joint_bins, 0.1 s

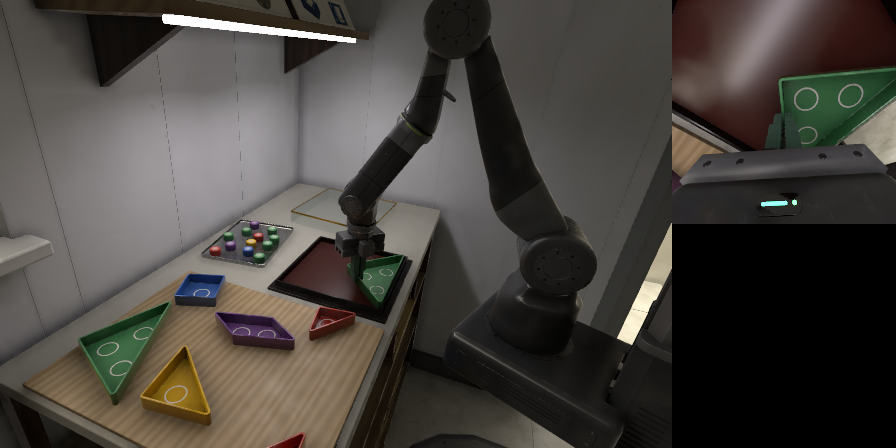R joints -25 40 109 -1 32 47, 435 101 36, -1 -1 -100, -37 -93 1, 3. Torso joints 469. Base. Camera -76 727 548, 63 -66 -42, -71 -71 6

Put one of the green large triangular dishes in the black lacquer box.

128 128 128 128 128 128 38 128 128 128 128
